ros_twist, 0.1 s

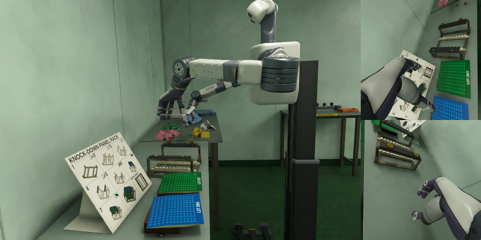R 471 -509 999, -2 7 -100, 65 76 4, 42, tips 15 18 125, 24 75 125, 7 76 126, -10 40 66, -22 39 60. L 476 294 1175, 0 -1 -100, -64 77 -1, 96, tips 15 12 123, 21 -106 124, 4 -106 125, -13 -107 122, -28 -104 102. Base. Camera 357 1312 1336, 10 -98 -16, -99 -9 -5

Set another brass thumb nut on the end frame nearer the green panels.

right_twist: {linear: {x: -0.066, y: -0.196, z: 0.035}, angular: {x: -0.11, y: -0.05, z: -0.28}}
right_gripper: {position: 0.042}
right_thumb: {thumb_x: 0.000, thumb_y: 0.000, thumb_z: 0.000}
right_index: {index_x: 0.000, index_y: 0.000, index_z: 0.000}
right_middle: {middle_x: 0.000, middle_y: 0.000, middle_z: 0.000}
right_ring: {ring_x: 0.000, ring_y: 0.000, ring_z: 0.000}
right_little: {little_x: 0.000, little_y: 0.000, little_z: 0.000}
left_twist: {linear: {x: 0.000, y: 0.000, z: 0.000}, angular: {x: 0.00, y: 0.00, z: 0.00}}
left_gripper: {position: 0.096}
left_thumb: {thumb_x: 0.000, thumb_y: 0.000, thumb_z: 0.000}
left_index: {index_x: 0.000, index_y: 0.000, index_z: 0.000}
left_middle: {middle_x: 0.000, middle_y: 0.000, middle_z: 0.000}
left_ring: {ring_x: 0.000, ring_y: 0.000, ring_z: 0.000}
left_little: {little_x: 0.000, little_y: 0.000, little_z: 0.000}
cmd_vel: {linear: {x: 0.000, y: 0.000}, angular: {z: 0.00}}
